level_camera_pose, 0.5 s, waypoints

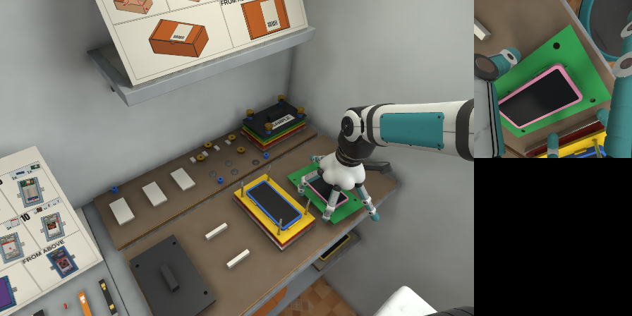R 241 597 464, -3 100 9, -85 2 -53, 132, tips 0 -74 147, 113 -37 129, 44 60 146, -44 60 146, -111 -36 131. Base. Camera 648, -1 70 71, 100 1 0
R560649366497600509415502447132t500500500i500500500m500500500r500500500l500500500 B500500500

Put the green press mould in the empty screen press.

R560646367498600508415502447133l499500498
